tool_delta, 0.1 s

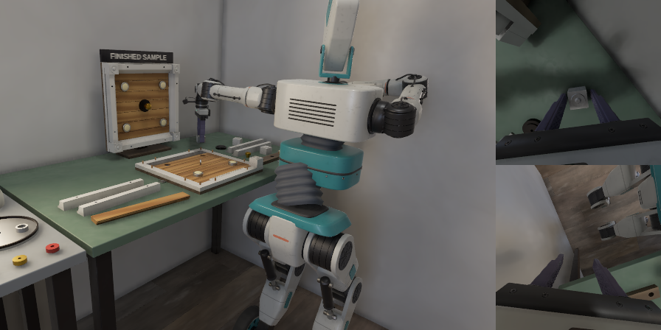R 401 382 1544, 0 100 0, -93 0 -38, 74. L -227 455 1865, -1 100 0, -31 0 95, 60. Base. Camera 476, 2 30 95, 100 -6 0

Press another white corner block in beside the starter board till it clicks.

R500500500500500500500 L499500500500500500473 B500500500
